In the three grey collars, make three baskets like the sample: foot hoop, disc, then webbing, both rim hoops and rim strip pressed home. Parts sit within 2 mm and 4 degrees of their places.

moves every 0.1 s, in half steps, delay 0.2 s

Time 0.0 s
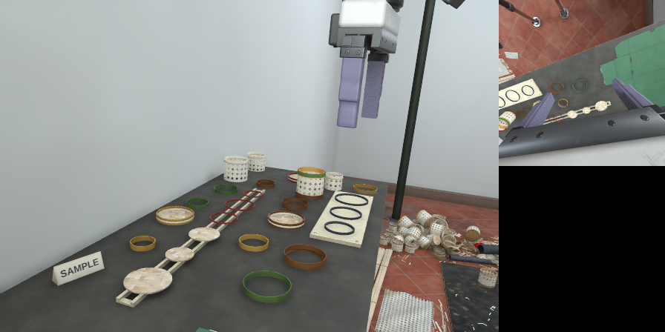C515 R537514371500600500452500412110e597488310

hold
R501506506e502492500
R499518516e504478502
R499532530500490500500e504460506
R496546543500474500500e499456510
R496560550500464500500e483480513
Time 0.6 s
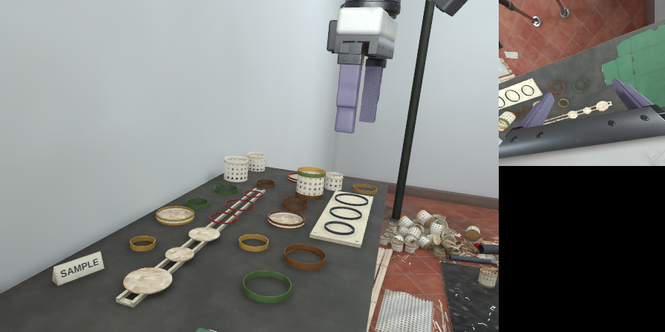C515 R537517373500600500453500412110e597486310

R497570558500462500483e469502517
R495574561500462502500
R495574561500460502500
R495574561502460500500
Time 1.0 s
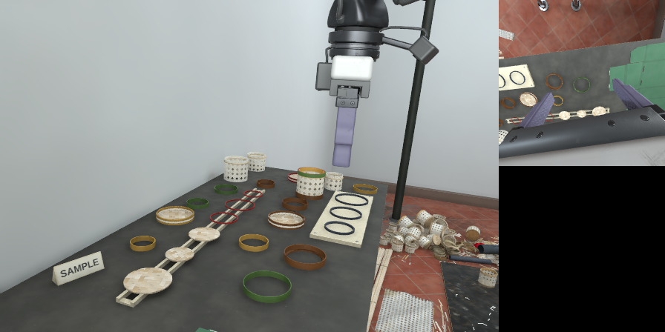C515 R536532385500600499480499402110e592482315

R495576563502462500500
R497576562500462500500
R497576560500460500500
R497576558500460502500
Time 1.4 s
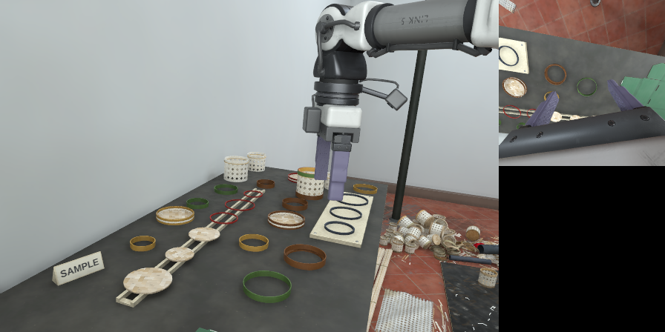C515 R535548398500600500509500400093e582486321

R495576559500460502500
R497576560500460500500
R497576558500462500500
R498570552502462500500
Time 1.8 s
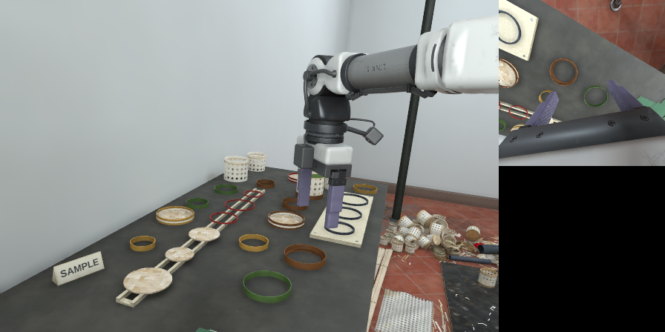C515 R534565411500600499538499407093e571493330

R498560544502460502500
R499546532500460502500
R500532522500462500500
R499518510500472500500
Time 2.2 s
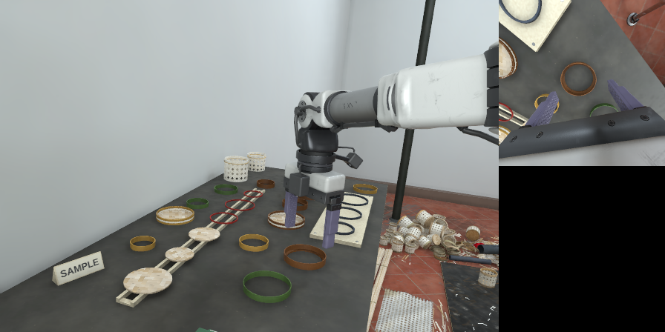C515 R534578420500600500563500422093e565501337

R498508504500486500500
R500502500
hold
hold
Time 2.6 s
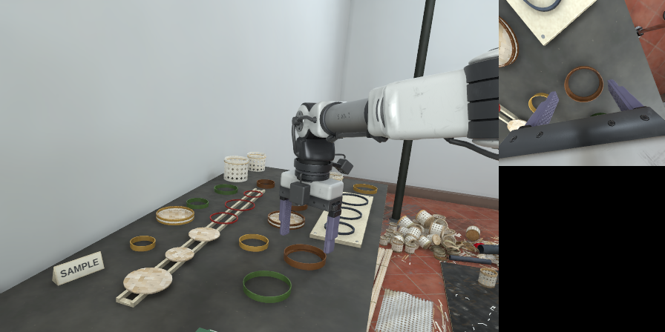C515 R534580422500600500572500431093e564502339

Re502508498
R500510496
R501520492
R499524494
R500520498
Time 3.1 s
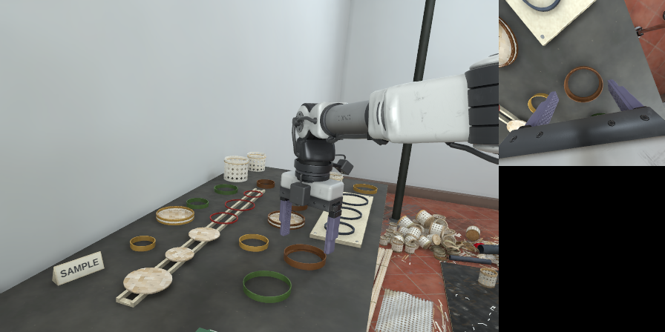C515 R534582421500600500572500431093e565504338

R500518500
R500516500
R500510500
hold
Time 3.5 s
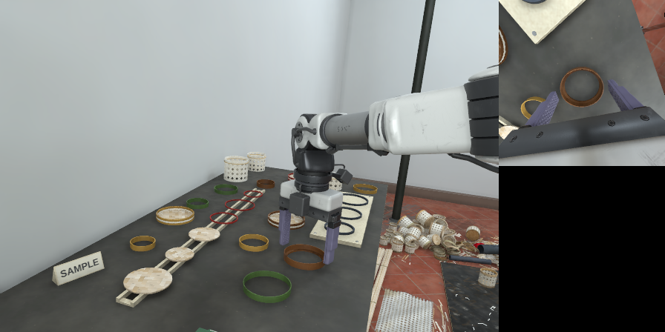C515 R534586420500600500572500431093e565506338

hold
R500500500500500502482
hold
R500500500500500500500
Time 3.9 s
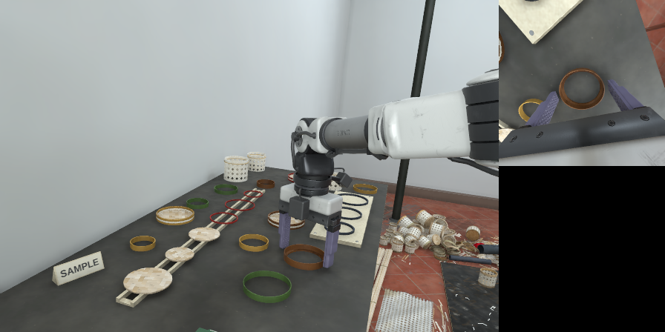C515 R534587420500600500572500431093e565507338

hold
hold
hold
hold
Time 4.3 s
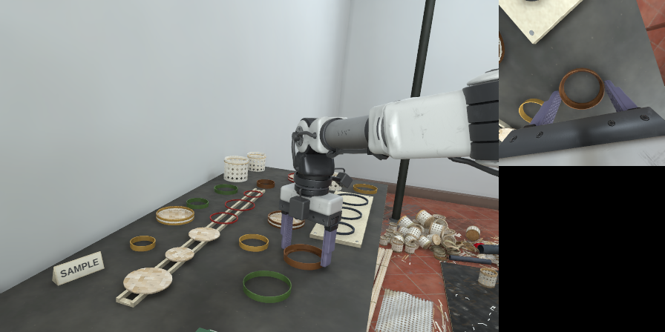C515 R534587420500600500572500431082e565507338

hold
R505484508500500500490
R509466517
R522456542
R534458567
R545468586
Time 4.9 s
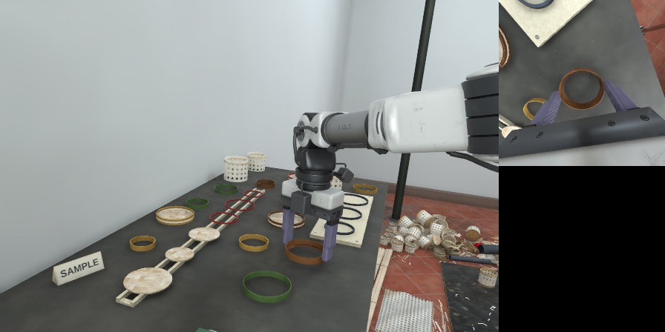C515 R535583422500600500572500431082e564505339

R550476596
R552484598e463504581
R553488600e467514583
R555494602e470512593
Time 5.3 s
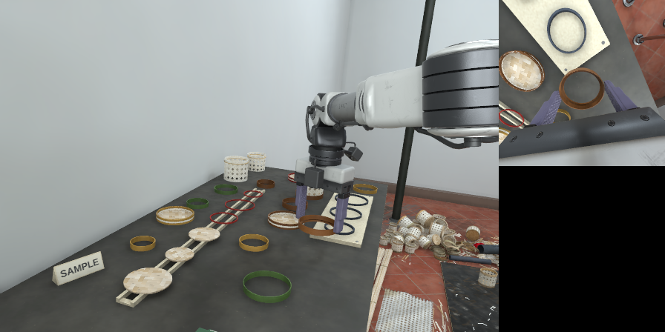C515 R544576439500600499572500431082e557502351

R553496602
R553500600
R555502600
R555504600
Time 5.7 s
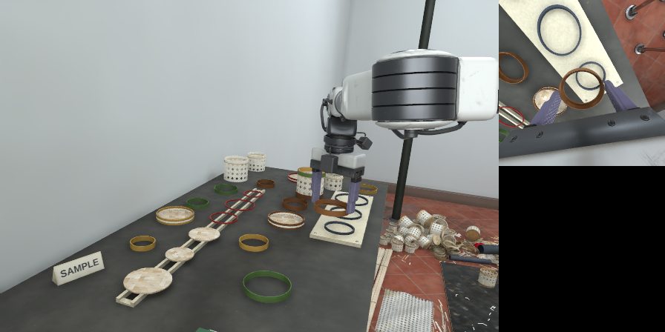C515 R555574460500600499572500431082e550504371

R553504600
R553506600
R552510598e515520605
R550512590e518518593
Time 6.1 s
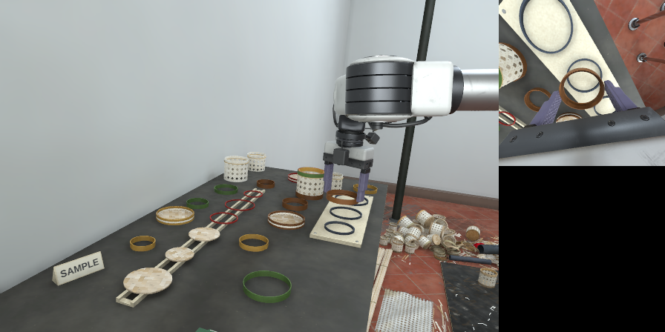C515 R566575482500600499572500431082e549505394

R543514579e521514583
R531512558
R519508537
R509506517
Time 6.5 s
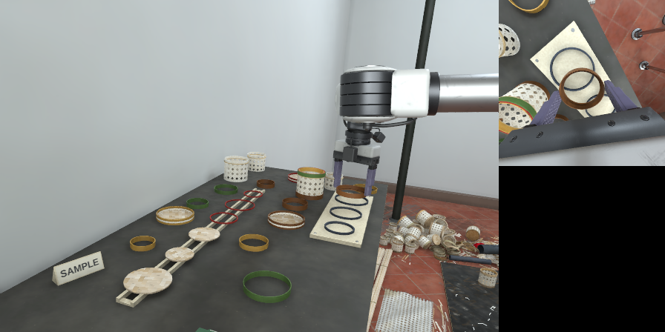C515 R578577503500600500572500431082e553509418

hold
hold
hold
hold
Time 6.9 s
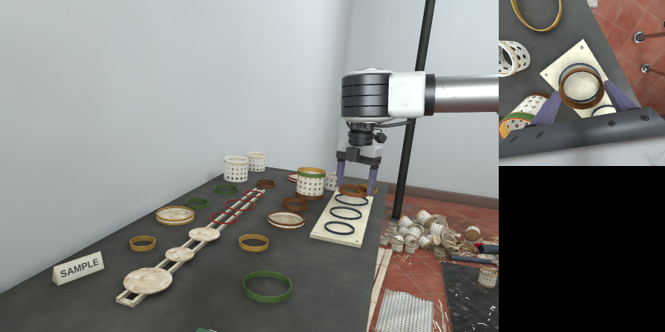C515 R579578506499600500572501431082e554509420

R496508502
R494514504
R496516502
R498514500
R500514500
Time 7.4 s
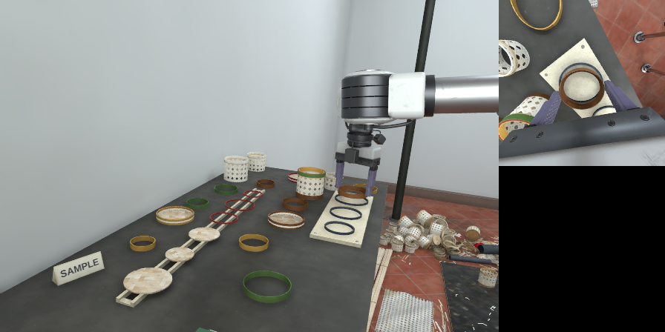C515 R579580507500600500572500431082e554510420

R500514500
R500514500
R500514500
R500518500
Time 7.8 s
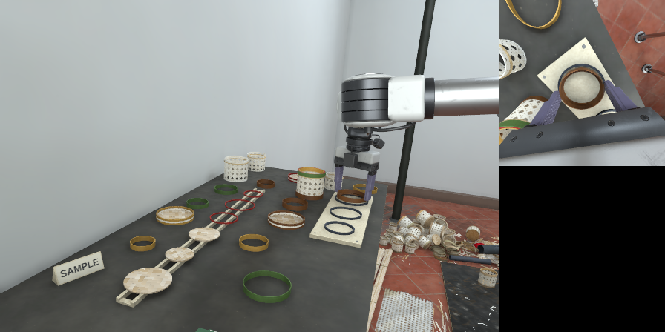C515 R579583507499600500572501431082e555511420

R500522500
R500516500
hold
hold
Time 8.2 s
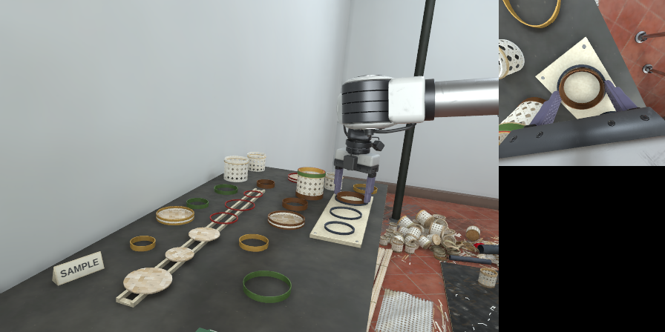C515 R579584507499600500572501431082e555512420

R500510500
R500504500498500498510
R500502500
hold
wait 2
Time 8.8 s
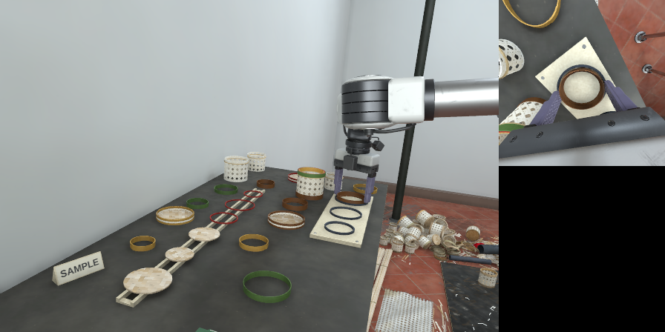C515 R579584507500600500572500431082e555512420

R500500500500500500500
hold
hold
R500480500
R500458500
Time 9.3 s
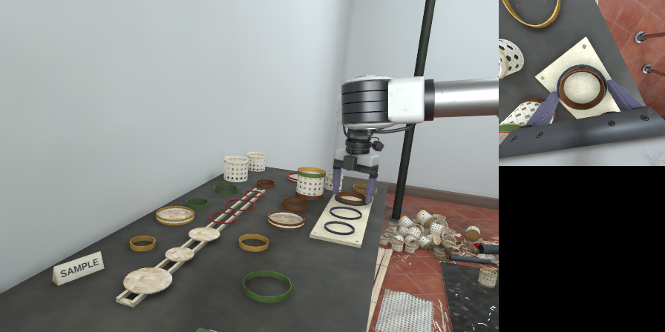C515 R578584507500600500572500431092e555512421

R496430498
R486414495500500500490
R457418488
R426440478
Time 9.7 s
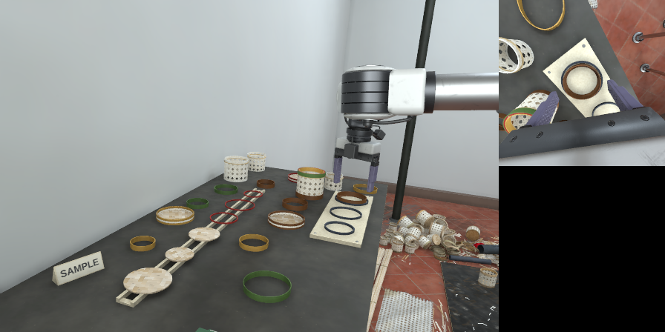C515 R577571506500600500572500431092e554505419

R403474472
R395506471
R397532471
R401546470
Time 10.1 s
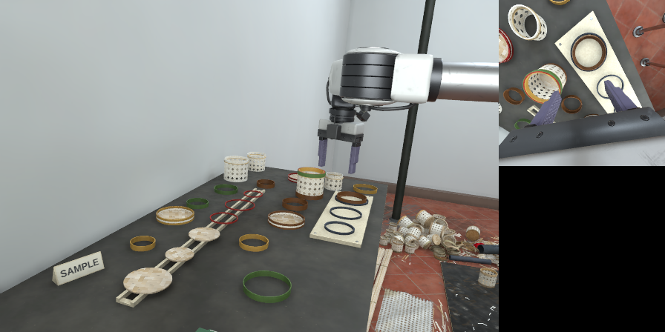C515 R559564501500600500572500431082e551501411

R416554475500500500500
R432558480
R457548488500500500500e501532494
R479536494
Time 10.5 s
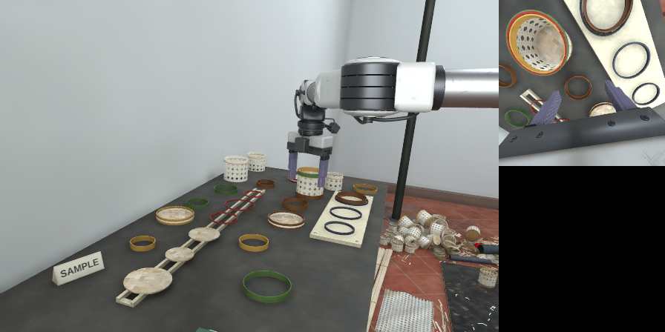C515 R540575496500600500572500431082e550506407

R492520499
hold
hold
hold
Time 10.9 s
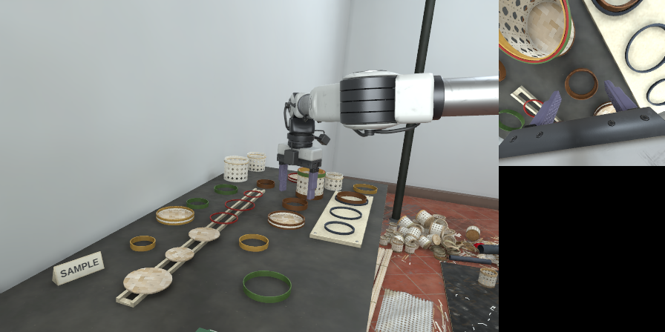C515 R537580495500600500572500431082e551510406

hold
R500516500
R500532500
R500534500
R498522500
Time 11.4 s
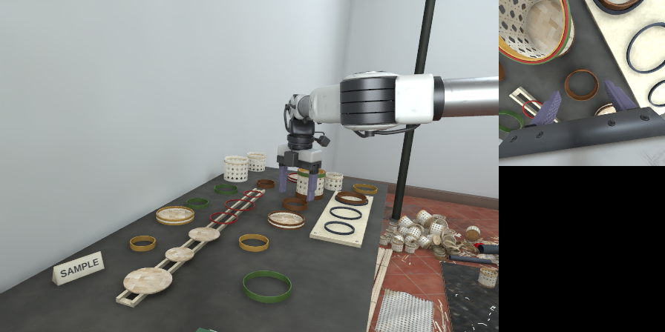C515 R537583495500600500572500431082e551511407

R500512500
R500504500
hold
R500500500500500500481
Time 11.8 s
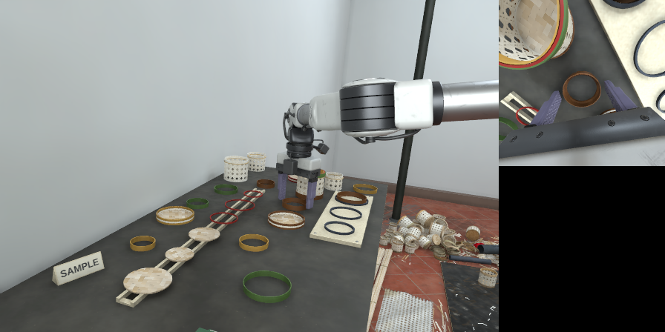C515 R537586495500600500572500431082e551513407

hold
R500500500
hold
hold
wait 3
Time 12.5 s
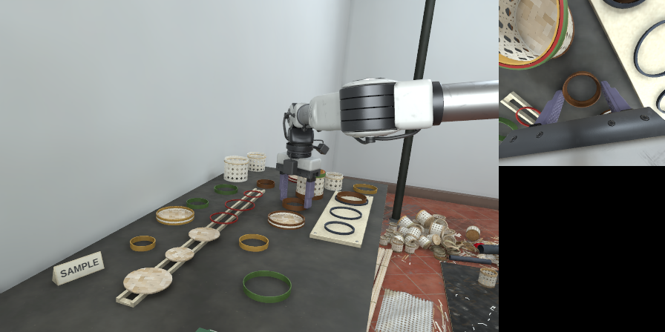C515 R537586495500600500572500431070e551513407

R506484496500500500490
R517466491
R540456479
R564456469
R581462459500500500500
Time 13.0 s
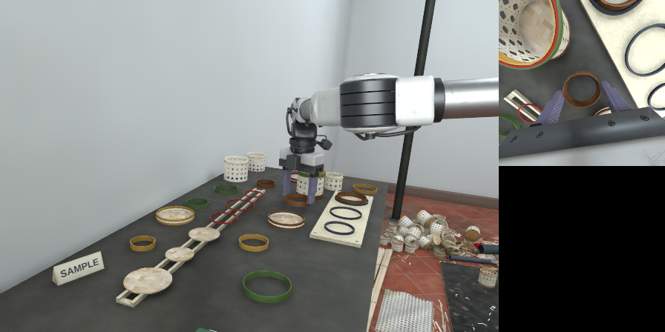C515 R542580493500600500572500431070e550510404

R591472456500500500500
R587488457500500500500
R577502461
R554512473
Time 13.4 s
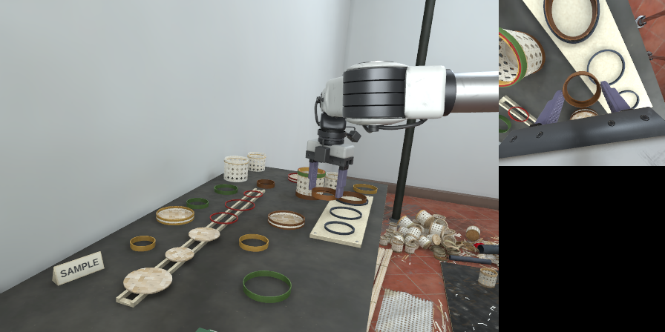C515 R560575484499600500572501431070e549506394

R531518485
R511514493
hold
hold
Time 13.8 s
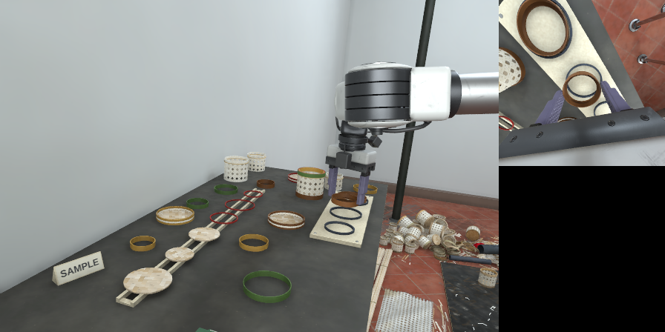C515 R567578479500600500572500431070e549507392

hold
hold
R504516500
R506532498
R504532498e502522498
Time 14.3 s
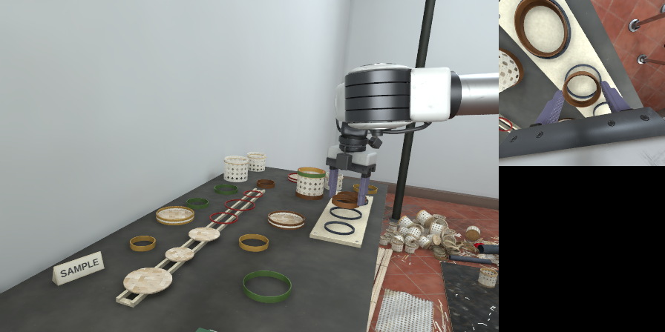C515 R568579479500600500572500431070e549508392

R502520500
R500514500
R500512500
R500518500
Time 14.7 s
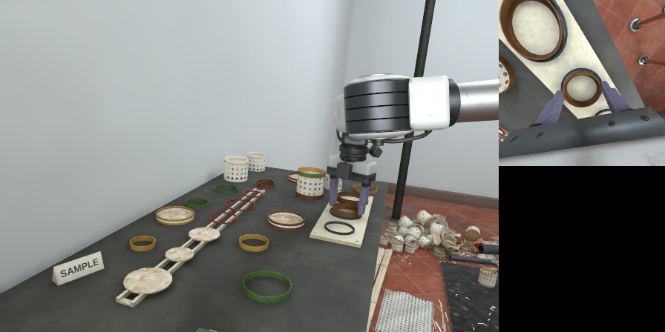C515 R568583479500600500572500431070e549511392

R500522500
R500520500
hold
hold
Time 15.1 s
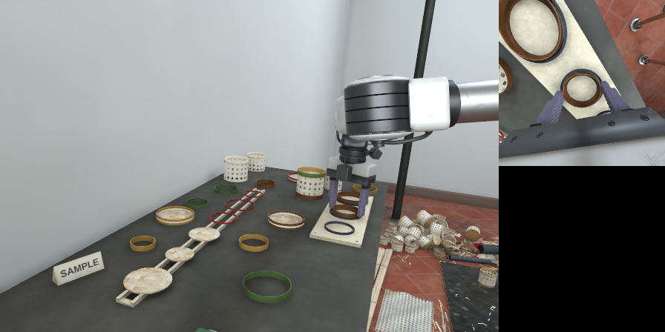C515 R568585479500600500572500431070e549512392

R500508500
R500502500500500500510
hold
hold
hold
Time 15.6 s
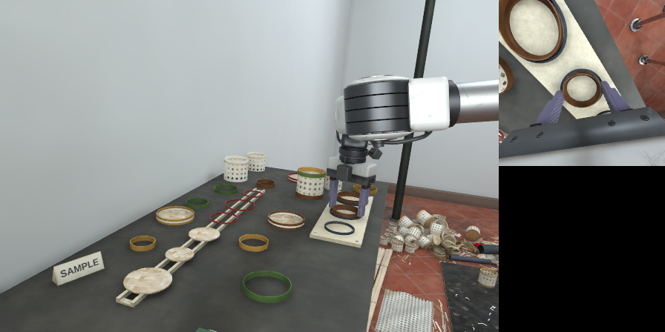C515 R568585479500600500572500431070e549512392

hold
hold
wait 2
R498480498
R489464493
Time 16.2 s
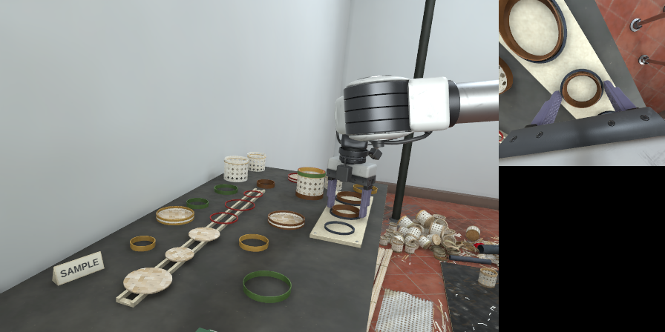C515 R568585479500600500572500431080e549512392

R465462471
R439472449500500500507
R420480434
R414486429
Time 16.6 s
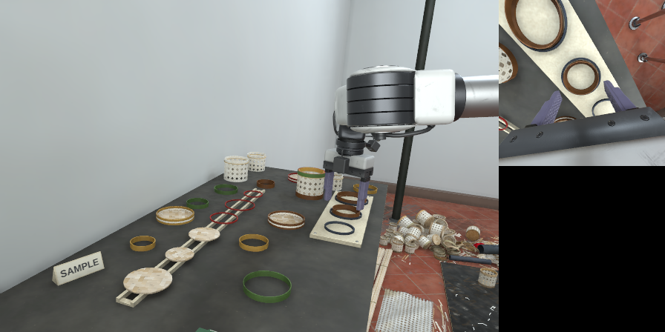C515 R561578473500600500572500431080e549507385

R413492425e512494423
R411496425e514498429
R413498425e515498439
R413500425
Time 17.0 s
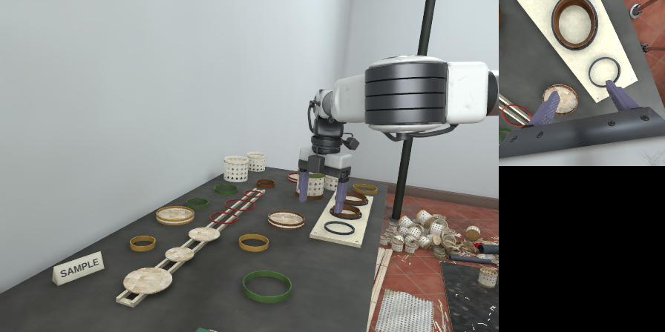C515 R543576458500600500572500431087e551505369

R413500425500500500500
R413502425
R413502425
R413504425
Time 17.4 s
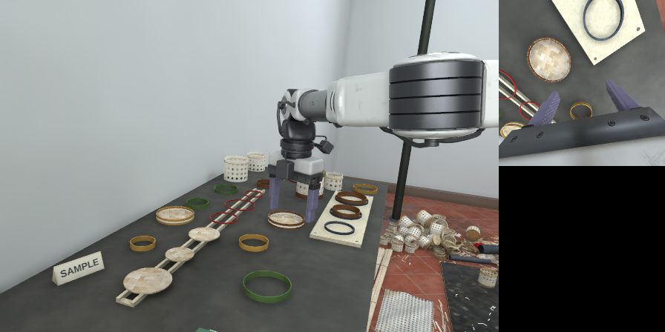C515 R524576442500600500572500431087e554504358

R414504427
R414506427500500500500
R413506425
R413506425500500500500
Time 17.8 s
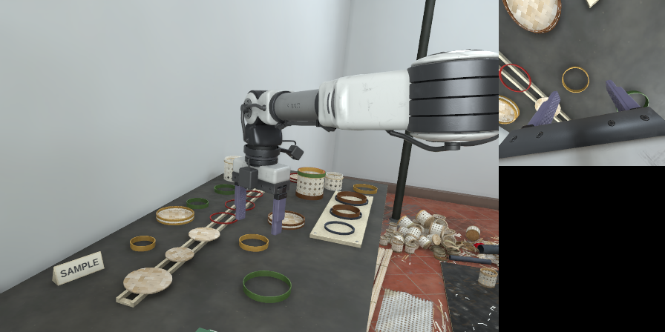C515 R505576427500600500572500431087e556504353

R416508427
R416508429500500500500
R414510427
R416510427
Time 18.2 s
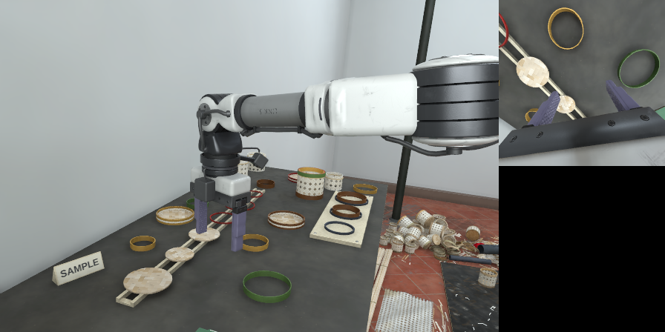C515 R487577411500600501572500431087e556506354

R422512434500500500500
R433514441
R450514456
R467512471
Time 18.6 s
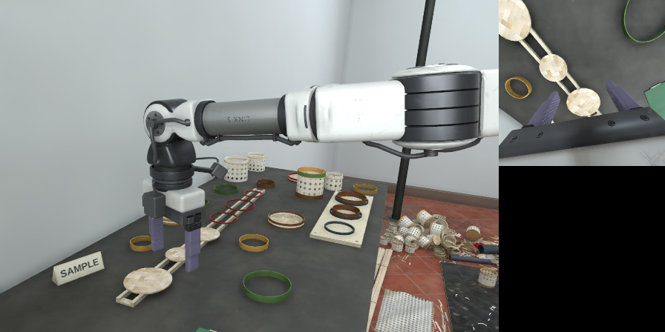C515 R470579396500600501572500431087e553508363

R483506487
hold
hold
hold
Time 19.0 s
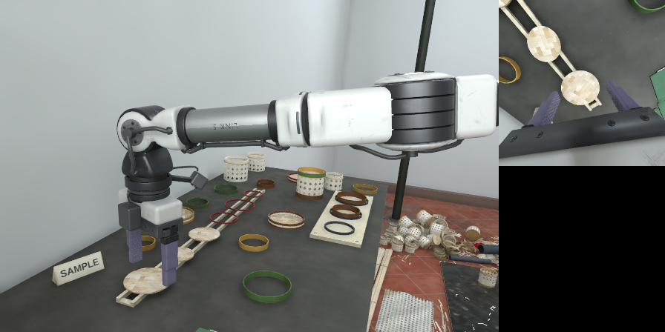C515 R465580392500600500572501431087e552510368

hold
hold
R494506499
R490510497498500502500
R494516501
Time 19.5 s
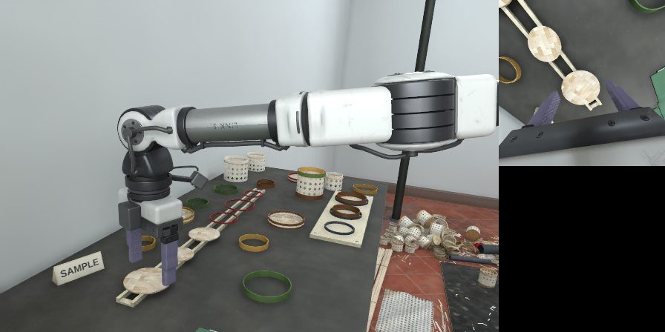C515 R465580392499600500572501431087e552510368

R498516500500500502500
R500514498
R500512498
hold
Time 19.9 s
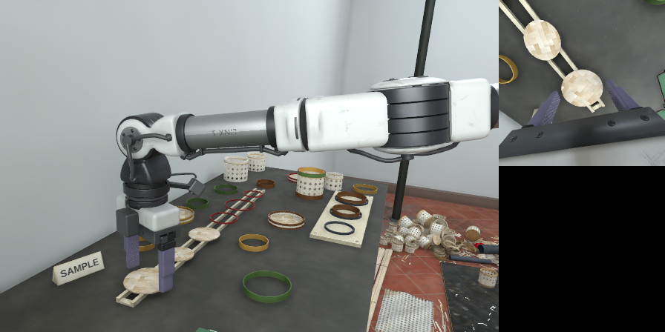C515 R463583392498600500572501431087e551511370

hold
R500500500500500500487
hold
hold
hold
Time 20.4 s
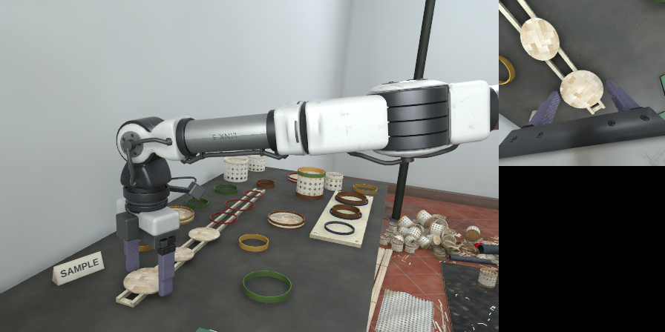C515 R463585392498600500572501431087e551512371

hold
hold
R506484505500500500497
R513470517500500500497
R531460534500500502497
